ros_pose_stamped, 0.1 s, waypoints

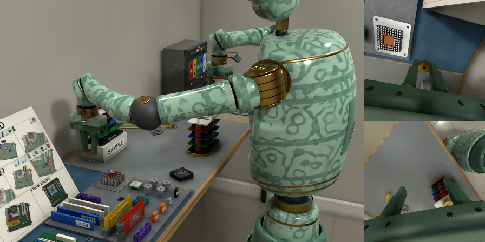R 369 -296 174, -1 1 -100, -88 48 1, 79. L 625 249 100, 1 1 -100, 100 -2 1, 24. Base. Camera -159 1404 698, 35 -87 -34, -93 -38 1
right_pose: {position: {x: 0.3685, y: -0.2961, z: 0.1743}, orientation: {x: 0.510, y: -0.860, z: -0.004, w: 0.001}}
right_gripper: {position: 0.0795}
left_pose: {position: {x: 0.6253, y: 0.2486, z: 0.0998}, orientation: {x: 0.714, y: 0.701, z: 0.007, w: 0.003}}
left_gripper: {position: 0.0241}
base: {forward: 0.0000, left: 0.0000, turn_left: 0.000}

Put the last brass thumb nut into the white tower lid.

right_pose: {position: {x: 0.3688, y: -0.2959, z: 0.1740}, orientation: {x: 0.515, y: -0.857, z: -0.003, w: 0.001}}
left_pose: {position: {x: 0.5942, y: 0.2054, z: 0.1119}, orientation: {x: 0.712, y: 0.702, z: 0.001, w: 0.002}}
left_gripper: {position: 0.0195}
base: {forward: 0.0003, left: 0.0001, turn_left: 0.000}
